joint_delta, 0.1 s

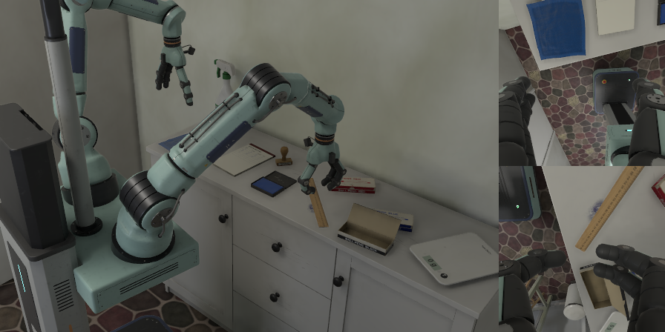R joints -1 43 0 85 -43 65 4, 662 -239 126, 0 0 -100, 100 -9 0, 40, tips 0 -34 160, 15 28 160, -15 28 160. L joints -8 9 -15 104 -41 77 70, 500 359 300, 0 0 -100, 0 -100 0, 152, tips 0 92 177, 15 -91 178, -15 -91 178. Torso joints 516. Camera -504 -1333 1149, 54 67 -51, 79 -62 1

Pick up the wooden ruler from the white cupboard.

R483535483469518489591498t500503499i500501500m500501500 L500500500500500501499500
